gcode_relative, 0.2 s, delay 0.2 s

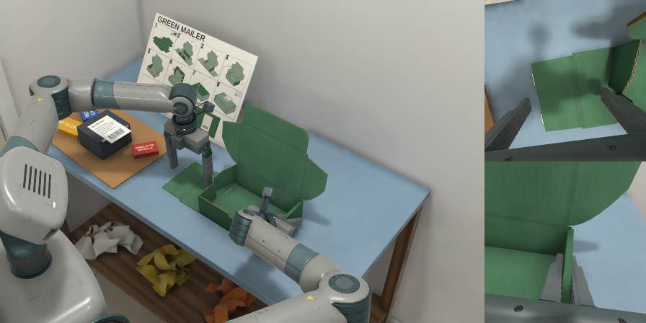R 724 30 23, 79 16 -59, 20 -98 0, 9. L 611 348 34, 0 -4 -100, 19 -98 4, 124. Base. Camera -82 -721 1237, 47 57 -67, 77 -64 0

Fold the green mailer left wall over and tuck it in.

T1 G91 G1 X0.0 Y0.0 Z0.0 A0.0 B0.0 C0.0 S8.9
